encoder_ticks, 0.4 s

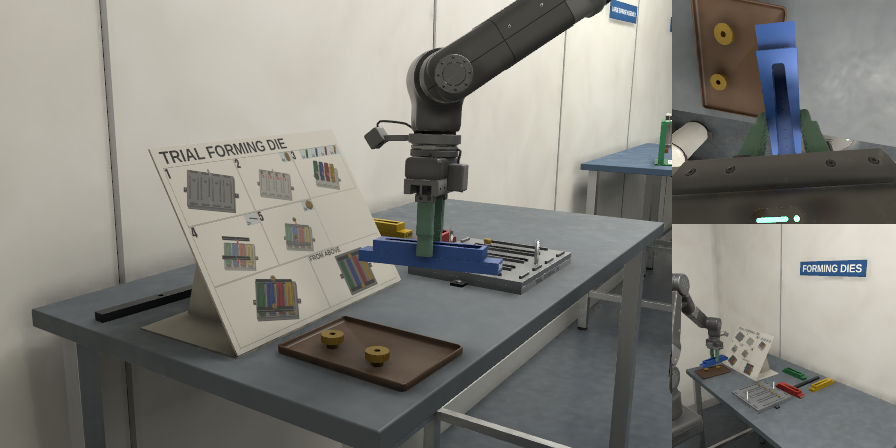R joints -32 32 91 5 55 26, 481 208 132, 0 8 -100, 6 -99 -8, 36. Torso joints 483. Base. Camera 177 1090 358, 44 -87 -21, -89 -45 0
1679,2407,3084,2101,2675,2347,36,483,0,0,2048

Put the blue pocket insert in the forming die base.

1679,2405,3083,2101,2676,2346,26,483,26,-66,2125
